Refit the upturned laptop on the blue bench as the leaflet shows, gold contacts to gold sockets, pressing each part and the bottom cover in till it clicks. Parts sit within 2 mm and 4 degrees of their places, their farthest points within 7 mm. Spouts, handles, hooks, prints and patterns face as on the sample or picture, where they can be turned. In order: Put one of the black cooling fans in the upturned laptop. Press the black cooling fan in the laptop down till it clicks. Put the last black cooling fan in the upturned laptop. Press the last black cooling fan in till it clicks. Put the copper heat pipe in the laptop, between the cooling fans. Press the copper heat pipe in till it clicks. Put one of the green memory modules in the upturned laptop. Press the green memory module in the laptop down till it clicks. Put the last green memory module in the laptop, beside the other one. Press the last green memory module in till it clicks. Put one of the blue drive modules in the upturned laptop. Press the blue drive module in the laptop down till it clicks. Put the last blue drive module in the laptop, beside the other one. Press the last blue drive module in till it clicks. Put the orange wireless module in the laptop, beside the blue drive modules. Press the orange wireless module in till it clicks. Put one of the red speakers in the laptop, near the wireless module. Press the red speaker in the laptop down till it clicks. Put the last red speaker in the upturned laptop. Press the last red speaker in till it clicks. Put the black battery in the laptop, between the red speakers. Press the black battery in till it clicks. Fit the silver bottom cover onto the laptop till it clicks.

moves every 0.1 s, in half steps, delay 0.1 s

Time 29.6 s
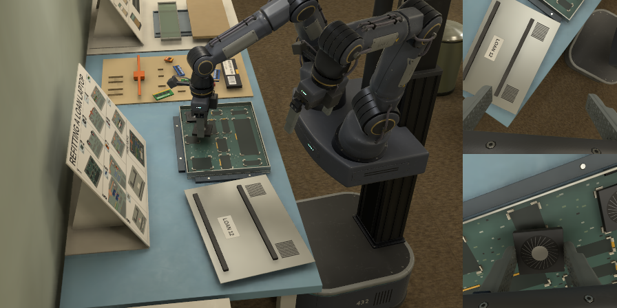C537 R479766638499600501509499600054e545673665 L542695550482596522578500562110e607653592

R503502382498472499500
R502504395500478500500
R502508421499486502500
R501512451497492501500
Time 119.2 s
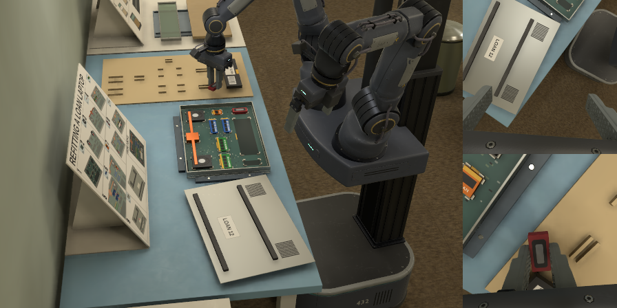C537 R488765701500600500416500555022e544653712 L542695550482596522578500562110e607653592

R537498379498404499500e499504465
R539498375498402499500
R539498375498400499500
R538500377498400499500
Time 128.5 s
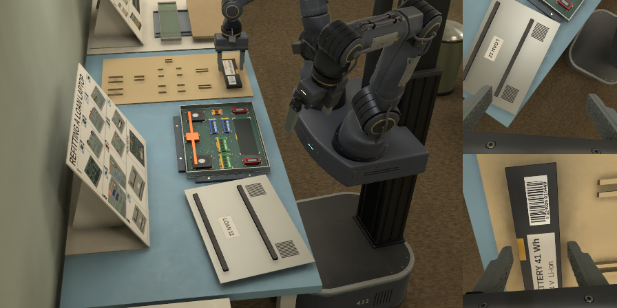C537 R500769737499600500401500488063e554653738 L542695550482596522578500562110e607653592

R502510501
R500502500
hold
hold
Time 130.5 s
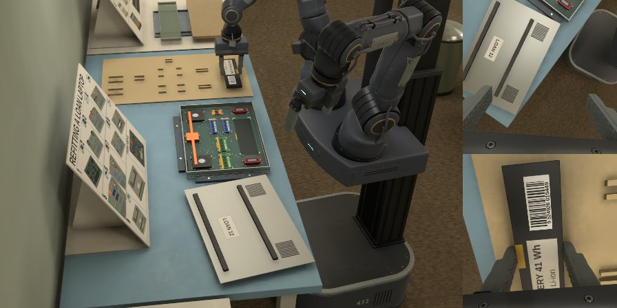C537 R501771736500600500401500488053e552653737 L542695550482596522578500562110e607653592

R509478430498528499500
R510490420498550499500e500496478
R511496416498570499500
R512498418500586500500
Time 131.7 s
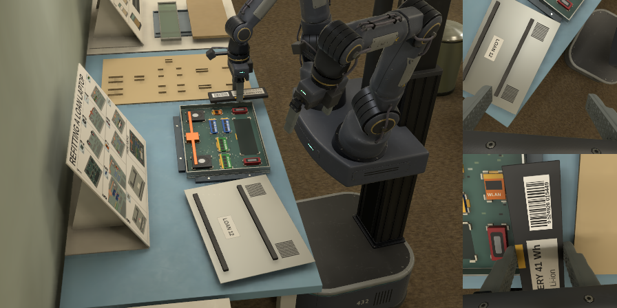C537 R506766689500600500490500599053e555650711 L542695550482596522578500562110e607653592

R510498420500600500500e530514406
R510498420498600499500e535520406
R511498422498598499500
R511498422498596499500
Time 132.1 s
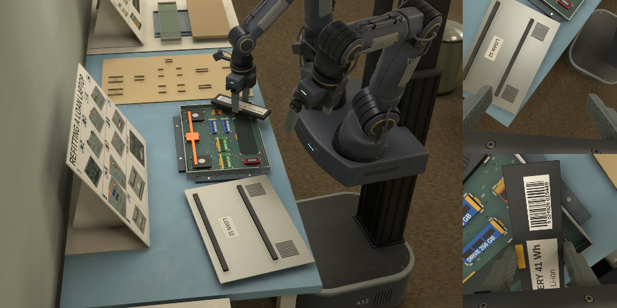C537 R508766672500600500558500581053e561653692 L542695550482596522578500562110e607653592

R510498420500594500500
R510500420500580500500
R511502422500562500500
R507506440497536501500
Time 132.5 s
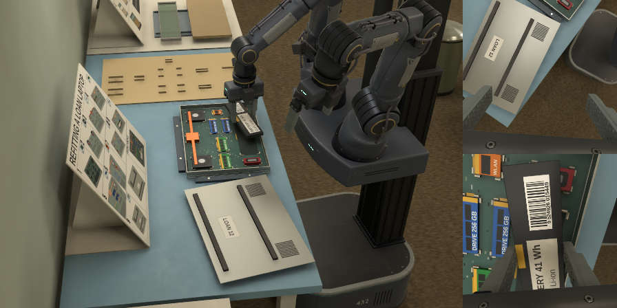C537 R510766654500600500596500529053e569660674 L542695550482596522578500562110e607653592

R506510455497520501500
R504508480
R502502494
hold
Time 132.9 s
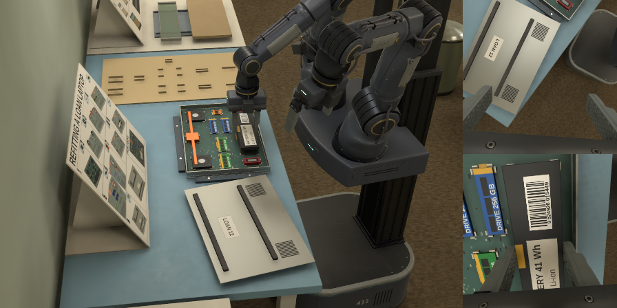C537 R511768644500600499599500511053e572665667 L542695550482596522578500562110e607653592

hold
hold
R500498504
hold
R500498504
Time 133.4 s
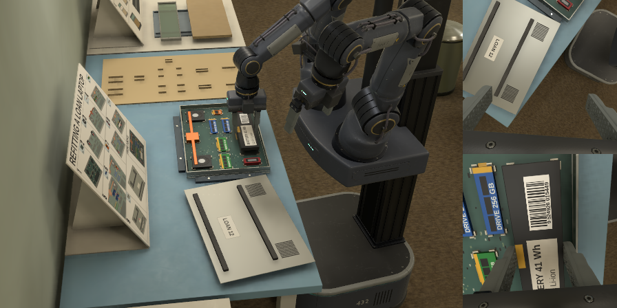C537 R511768644500600499599500512053e572665667 L542695550482596522578500562110e607653592

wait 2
R501496503
R501498503
R501506503501502498500
R501514503
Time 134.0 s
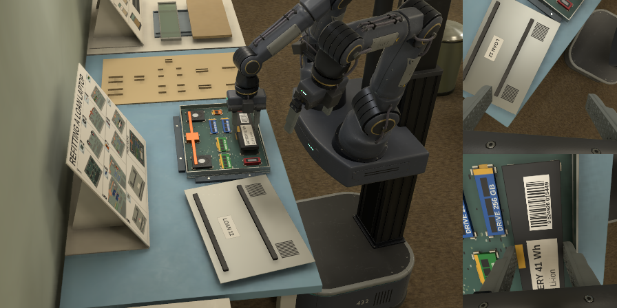C537 R511768645500600499599500511053e572665667 L542695550482596522578500562110e607653592

R502516501
R504514502
R501508503
R501504503500500500510
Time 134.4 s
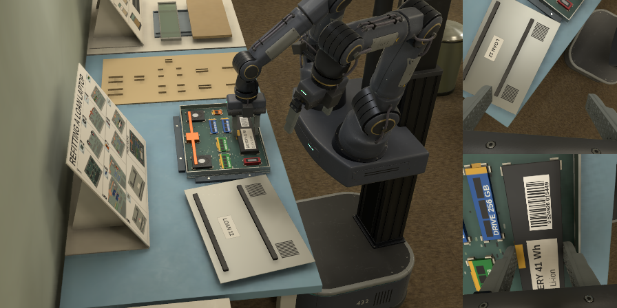C537 R511771645501600500599499511053e570666666 L542695550482596522578500562110e607653592

R501502503500500500506
hold
hold
R501496503
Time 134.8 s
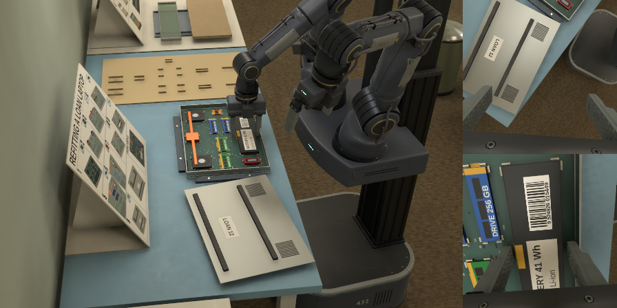C537 R511772645501600500599499511063e570666665 L542695550482596522578500562110e607653592

R501486503
R501478503
R502480501
R501484498500500500472
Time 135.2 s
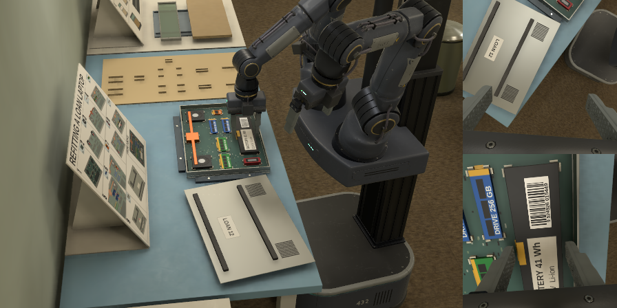C537 R511769645501600500599499511059e571665667 L542695550482596522578500562110e607653592

hold
R502498501
R501504503501500503500
R501506503
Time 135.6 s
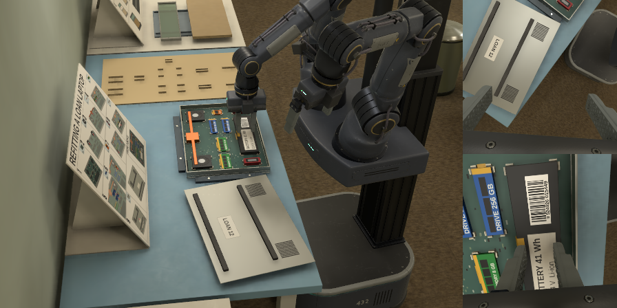C537 R511768644501600500599499511031e571665667 L542695550482596522578500562110e607653592

R501506503500500500500
R501508503
R501508503
R502506501
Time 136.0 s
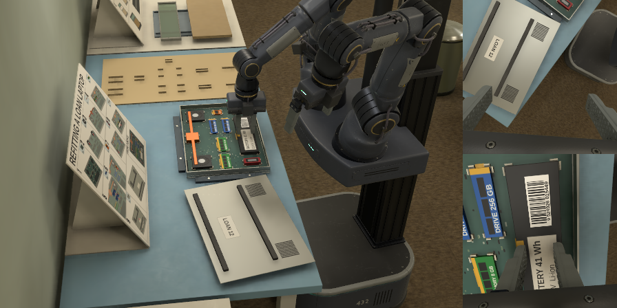C537 R511770645500600500599500511031e571665666 L542695550482596522578500562110e607653592

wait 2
R502508501
R502514501
R502520501
R502522501
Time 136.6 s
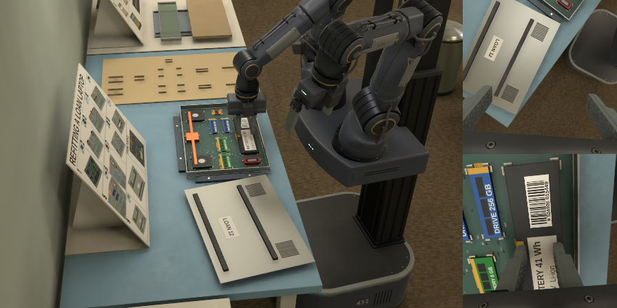C537 R511770644500600500599500511030e571666666 L542695550482596522578500562110e607653592

R501526503
R501528503
hold
hold
R501504503e507504494 L486520503498502499460
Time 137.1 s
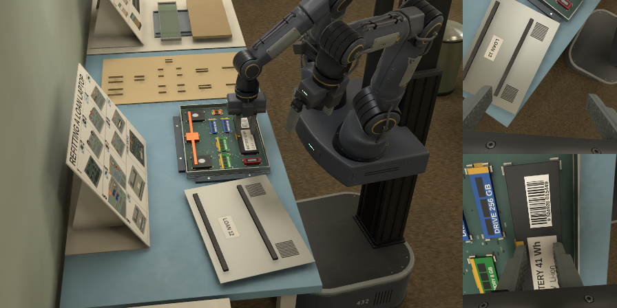C537 R511770644500600500599500511030e570666666 L543695550482596522578500562110e607653592

R501478503500498500540 L473546502494506498460
R502448512500490500540 L462574502491512496460
R501428524499478502540 L457590504487516495500
R501432539499454502540 L451602503485518494500
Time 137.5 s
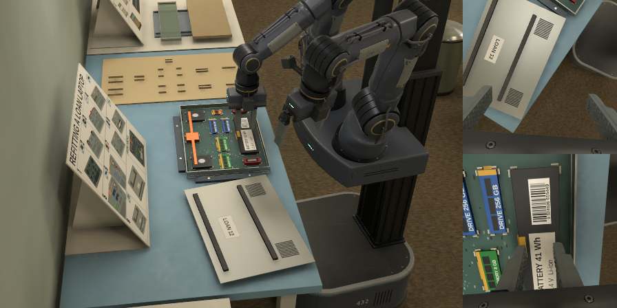C537 R511764646500600500599500516031e573664668 L536707550485597519582501557106e604654592

R502440553499432502540 L449608503484520496460
R502452564499416502540 L450610501485520494460
R502462568499412502540 L450606501485518494460
R502466572501408503539 L448610500485518494472
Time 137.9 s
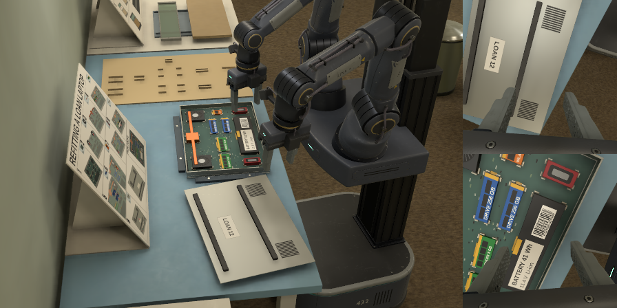C537 R511752657499600499579502561077e573655685 L526730550492599511589502545049e594654589

R502470574500408504500 L452610502487518495500
R502472574502408505500 L463604500488518493500
R502472574502408505500e490490613 L476598501490516494500
R502472574503408503500 L487574501493510497500
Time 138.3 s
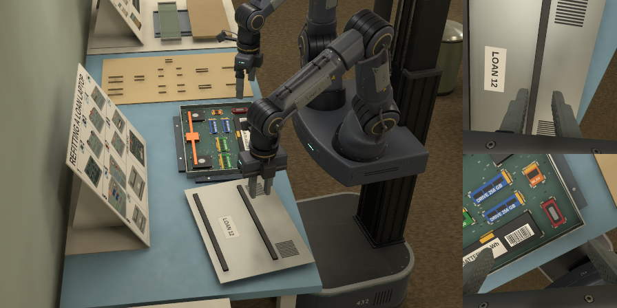C537 R511746672497600498525503597110e569649709 L516752550499600503594500533028e578658586

R502472574503410503500 L496548500496506498500
R503472577505418504500 L500520500
R502472572504432506500 L501506503
R501476559503454503500
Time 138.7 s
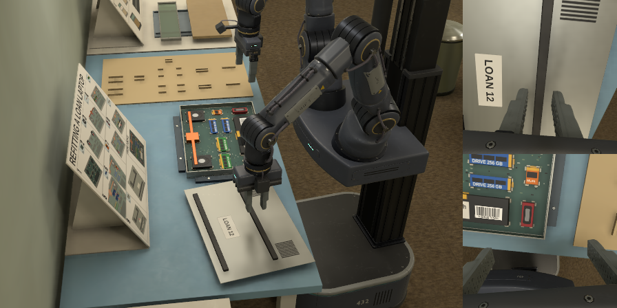C537 R511740687495600497464501593110e566650736 L515762550500600501596500529028e572662585

R502484542502476501500
R502490522
R502496510 L503498499
hold
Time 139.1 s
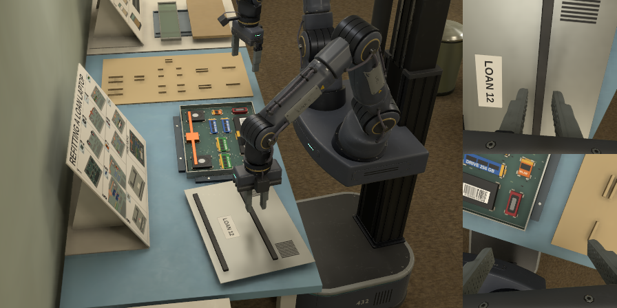C537 R511737694495600497449500586110e563657753 L515762550500600501596500529028e572662585

hold
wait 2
R503500499
hold
R504498500
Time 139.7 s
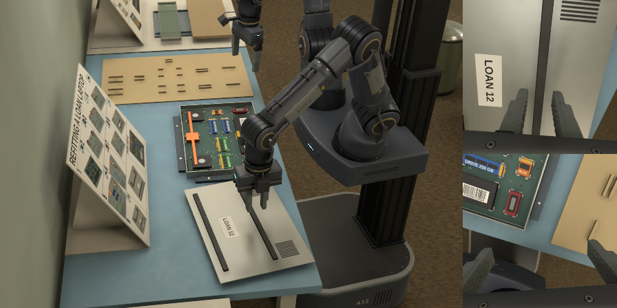C537 R511738694495600497449500586110e563656753 L515762550500600501596500529028e572662585

hold
hold
R502500501
L502506501
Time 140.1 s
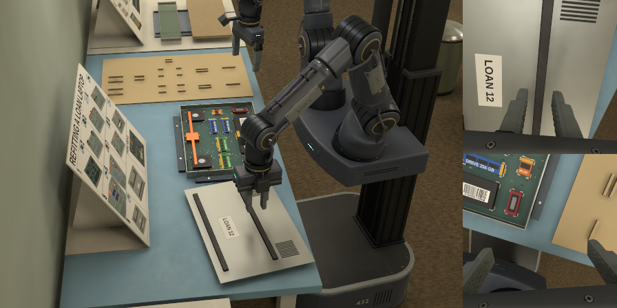C537 R512737694495600497449500586110e563657753 L515762550500600501596500529028e572662585

L503520499498500499500
L503530497
L503532497
L503530499
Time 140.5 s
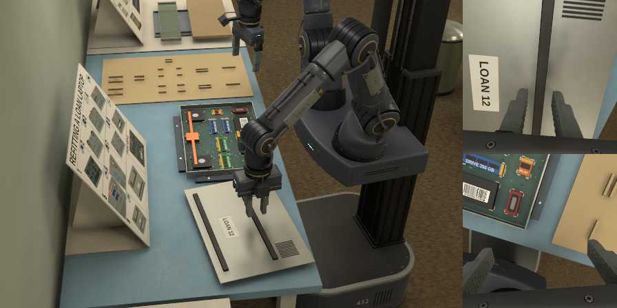C537 R511738694495600497449500586110e563657753 L515766549500600500596500529028e570663584

L502528501
L501522503
L502510501
L502502501
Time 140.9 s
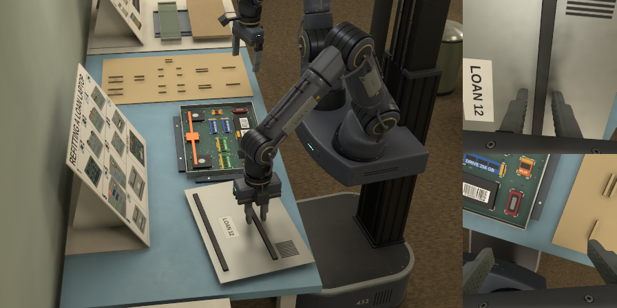C537 R511738694495600497449500586110e563657753 L515772549500600500596500529028e567664583

hold
L502500501500498500472
hold
hold
hold
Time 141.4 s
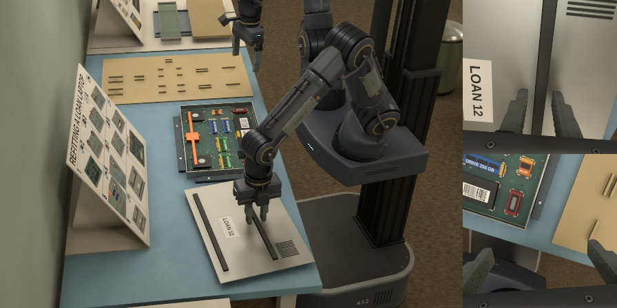C537 R512738694495600497449500586110e563657753 L516772549500600500595500530028e567665583

hold
hold
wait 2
L502482501
L501462503e514486514
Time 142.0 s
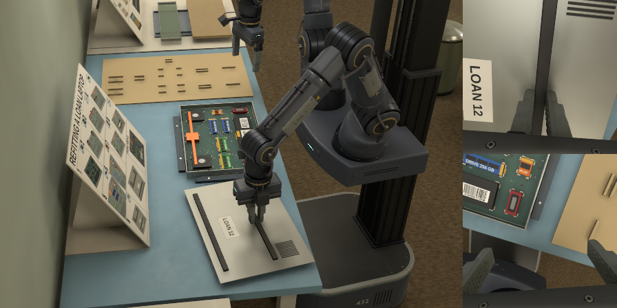C537 R512738694495600497449500586110e563657753 L516772549500600500595500530013e567665583

L496450516
L491452533499496502500
L488468545499488502500
L486480550500480500500
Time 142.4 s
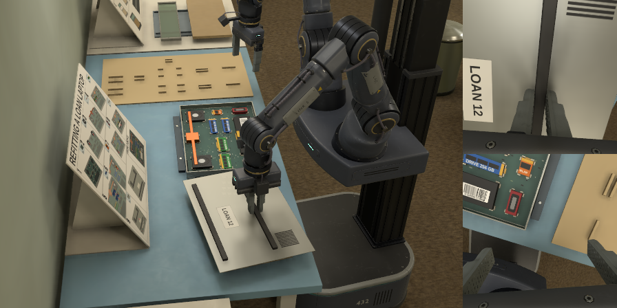C537 R512738694495600497449500586110e563657753 L515764552500600500595500531013e570661586

L484490554500472500500
L483494556500464500500
L483496556500452500500
L484498554501446503500
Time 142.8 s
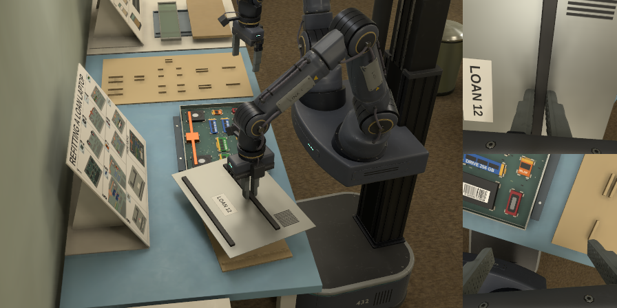C537 R511738694495600497449500586110e563657753 L511761565500600499585500553013e570659592

L484498554501442503500
L484498554500440500500
L484498554500440500500e481496540
L483498556500438500500
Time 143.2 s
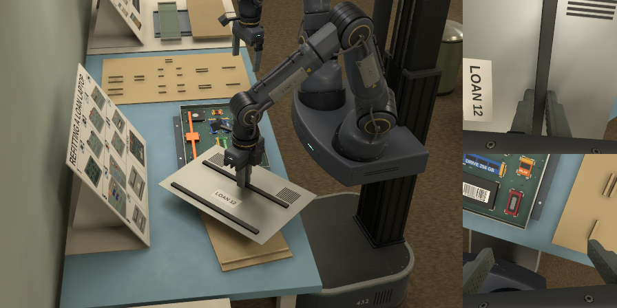C537 R512738694495600497449500586110e563657753 L507761575500600500559500580013e568658597

L484498554499438502500
L484498554499438502500
L484498554500440500500
L484496554502438501500
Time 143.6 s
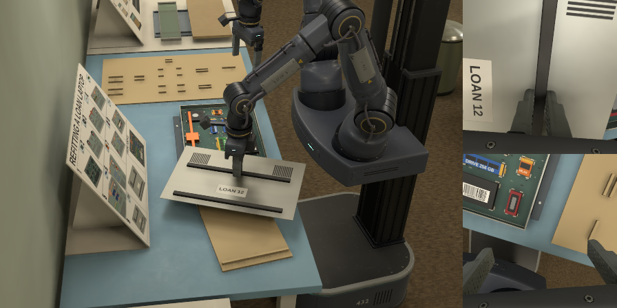C537 R511738694495600497449500586110e563657753 L504761586500600499518501598013e565657606

L485498552500438500500
L484498554499438502500
L484498554499440502500
L484498554500438500500
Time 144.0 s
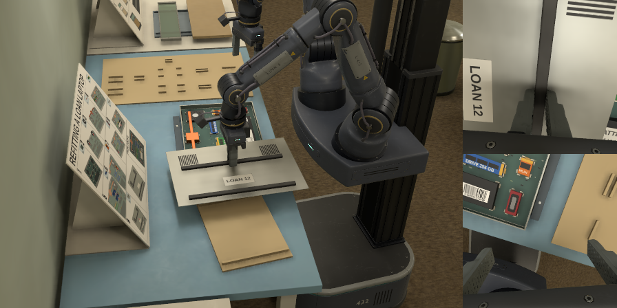C537 R511738694495600497449500586110e563657753 L500761597500600499473501596013e562657614

L484498554500438500500e485508557
L485498552500440500500e487510557
L486498555500438500500
L486498555500438500500
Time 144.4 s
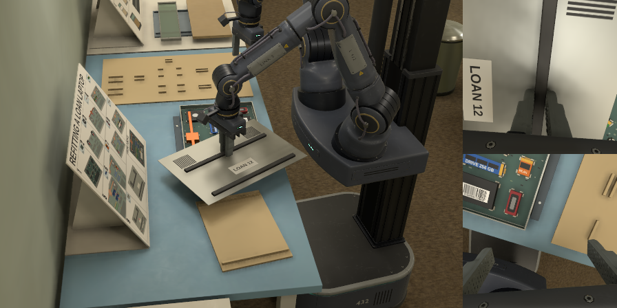C537 R511738694495600497449500586110e563657753 L496761609500600499434500575013e559659626

L484498554499438502500
L485496552499438502500
L485498552502440501500
L485498552502444501500
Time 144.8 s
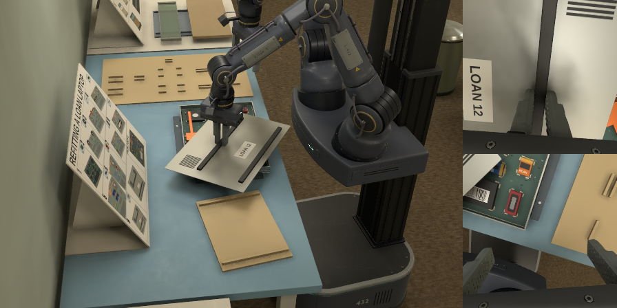C537 R511738694495600497449500586110e563657753 L493761620500600499407500537013e558662637

L485498552500450500500
L487498553500458500500
L484500554500466500500
L485502552500476500500
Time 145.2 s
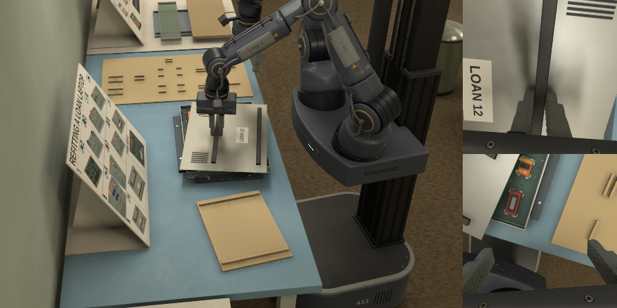C537 R511738694495600497449500586110e563657753 L489761631500600500400500501013e557665647

L487504542500486500500e493520534
L491506533
L498504516
L500500504
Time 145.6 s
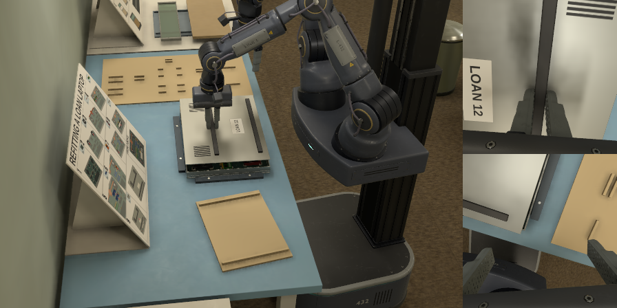C537 R511738694495600497449500586110e563657753 L486762641500600499401500489013e555669654

L503498499502498501500
hold
hold
hold
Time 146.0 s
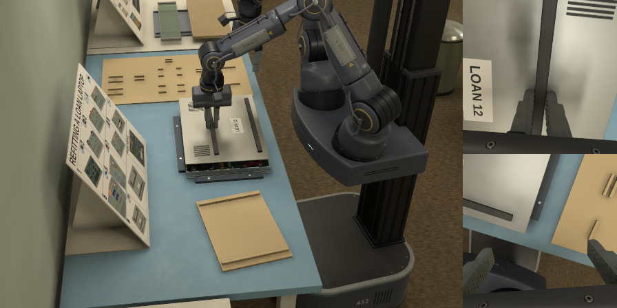C537 R511738694495600497449500586110e563657753 L486763642500600500401500488013e555669654

hold
L503506497
L504516495
L506520496
L503518497
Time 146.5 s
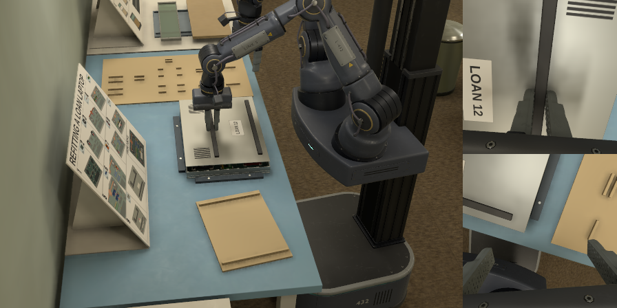C537 R511738694495600497449500586110e563657753 L486765641500600500401500488013e555670654

L503514499
L503510499
L503506499
L503504499
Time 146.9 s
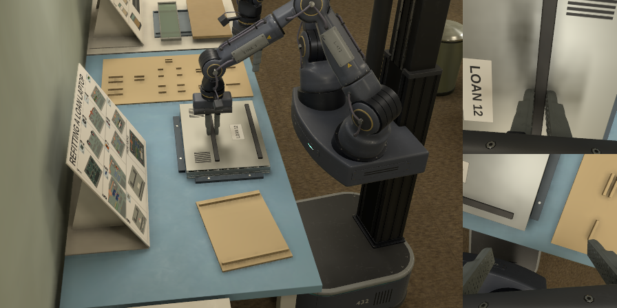C537 R511738694495600497449500586110e563657753 L486768641500600500401500488013e553671654

hold
hold
L501506498
L501512498
L501518498
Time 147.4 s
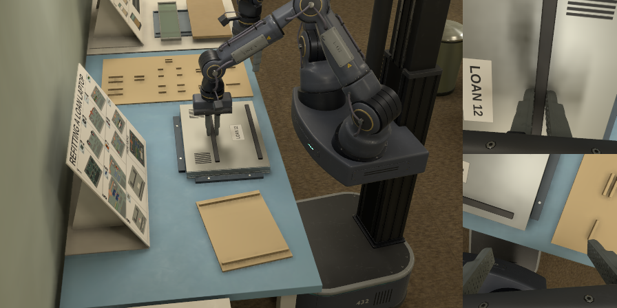C537 R512738694495600497449500586110e563657753 L486769641500600500401500488013e553671654

L501522498
L501526498
L501528498
hold
hold
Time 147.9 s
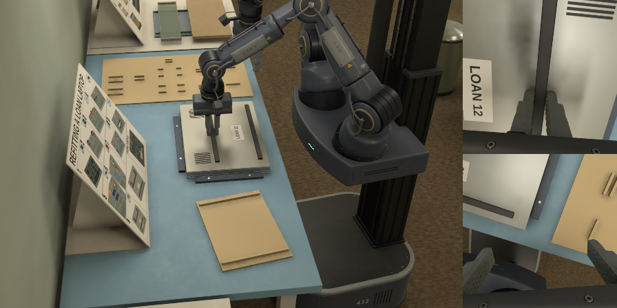C537 R512738695495600497449500586110e563656753 L486769641500600500401500488013e553671654

L501522498
L501514498
R499498497 L503506499
L503500499500500500515
hold
